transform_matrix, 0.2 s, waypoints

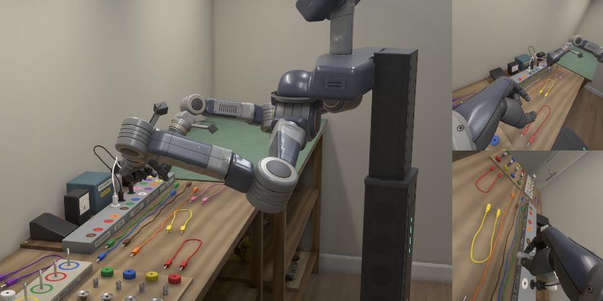R 566 27 117, 23 5 -97, 8 99 7, 0, tips 15 37 123, 16 58 124, 6 45 63, -10 42 56, -22 42 50. L 356 419 240, -24 -67 -70, -94 34 0, 13, tips 15 -27 125, 15 -67 125, 6 -43 74, -10 -40 66, -21 -39 59. Base. Camera -427 1780 681, 40 -89 -24, -91 -41 0
right matrix: -0.968 0.084 0.234 0.566 0.098 0.994 0.046 0.027 -0.229 0.067 -0.971 0.117; gripper: 0.000; thumb: 0.015 0.037 0.123; index: 0.016 0.058 0.124; middle: 0.006 0.045 0.063; ring: -0.010 0.042 0.056; little: -0.022 0.042 0.050
left matrix: -0.241 -0.940 -0.239 0.356 -0.662 0.340 -0.668 0.419 0.710 -0.003 -0.705 0.240; gripper: 0.013; thumb: 0.015 -0.027 0.125; index: 0.015 -0.067 0.125; middle: 0.006 -0.043 0.074; ring: -0.010 -0.040 0.066; little: -0.021 -0.039 0.059
base: 0.000 0.000 0.000

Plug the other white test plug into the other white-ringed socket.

right matrix: -0.903 0.027 0.429 0.592 0.050 0.998 0.043 0.002 -0.426 0.061 -0.902 0.125; thumb: 0.019 0.063 0.111; index: 0.021 0.033 0.113; ring: -0.011 0.042 0.056
left matrix: -0.241 -0.940 -0.239 0.357 -0.662 0.340 -0.668 0.420 0.710 -0.003 -0.704 0.241; thumb: 0.016 -0.027 0.124; ring: -0.010 -0.041 0.065; little: -0.022 -0.039 0.060
